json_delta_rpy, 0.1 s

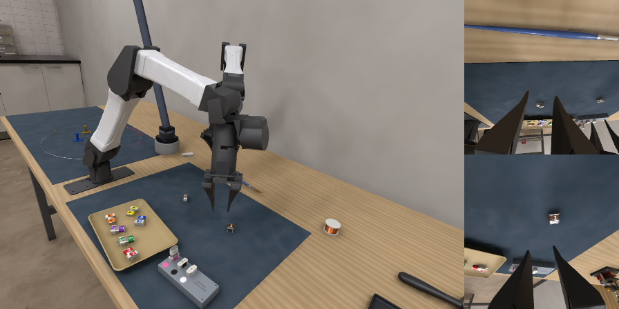R 485 -198 69, 27 -32 -91, 78 63 1, 33. L 330 -21 68, 6 -48 -88, 97 -19 17, 36. Camera 813 -586 439, -57 71 -41, 76 65 8

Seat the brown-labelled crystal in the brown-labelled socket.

{"right": {"position": {"x": 4.6, "y": 7.6, "z": -5.3}, "rotation": {"roll": 0.0, "pitch": -0.4, "yaw": -1.1}}, "left": {"position": {"x": 0.3, "y": 0.1, "z": -0.4}, "rotation": {"roll": 0.7, "pitch": -0.2, "yaw": -2.8}}}
